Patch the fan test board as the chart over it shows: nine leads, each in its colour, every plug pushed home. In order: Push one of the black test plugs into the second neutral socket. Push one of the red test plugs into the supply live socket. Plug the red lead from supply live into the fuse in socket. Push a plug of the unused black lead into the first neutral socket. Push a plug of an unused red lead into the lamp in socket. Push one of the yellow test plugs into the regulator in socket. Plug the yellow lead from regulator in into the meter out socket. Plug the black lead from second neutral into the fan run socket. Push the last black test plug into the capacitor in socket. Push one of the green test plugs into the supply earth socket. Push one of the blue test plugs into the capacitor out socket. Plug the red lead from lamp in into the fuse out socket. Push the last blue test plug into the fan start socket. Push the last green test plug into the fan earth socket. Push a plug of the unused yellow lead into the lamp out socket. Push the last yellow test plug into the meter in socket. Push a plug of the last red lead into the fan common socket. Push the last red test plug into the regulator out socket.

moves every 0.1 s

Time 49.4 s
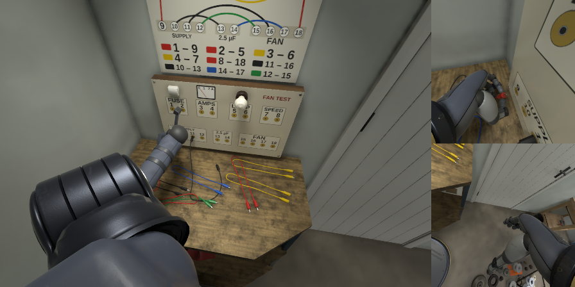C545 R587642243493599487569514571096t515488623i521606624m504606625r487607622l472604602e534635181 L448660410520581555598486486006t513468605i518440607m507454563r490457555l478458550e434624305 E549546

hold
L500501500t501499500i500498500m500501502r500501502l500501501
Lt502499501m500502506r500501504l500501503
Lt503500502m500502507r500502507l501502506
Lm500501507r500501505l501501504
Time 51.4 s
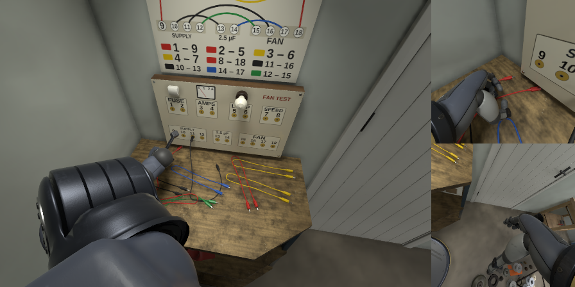C545 R587642243493599487569514571096t515488623i521606624m504606625r487607622l472604602e534635181 L441673396524588541587500450012t517472606i517434607m507456574r490460566l479461560e417620291 E549546

L500507510500501500500e502499511
L500515519e507500519
L500519518
L500518511
L500514504
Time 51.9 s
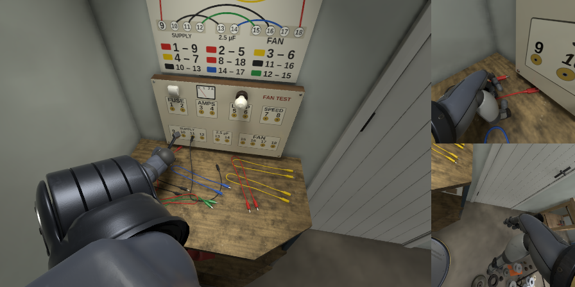C545 R587642243493599487569514571096t515488623i521606624m504606625r487607622l472604602e534635180 L441681403524588541586500450012t517472606i517434607m507456574r490460566l479461560e421620297 E549546

L500510500
L500506499
hold
R500500500 L501501501
hold
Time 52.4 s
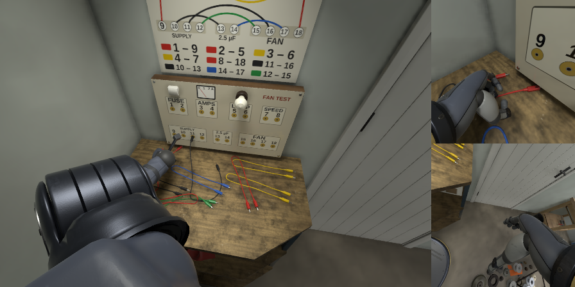C545 R587642243493599487569514571096t515488623i521606624m504606625r487607622l472604602e534635181 L441683403524588541586500450012t517472606i517434607m507456574r490460566l479461560e423621297 E549546

L500501500t500496501i500504501
hold
Li500505500
Lt500497500i501505500
Li501505500
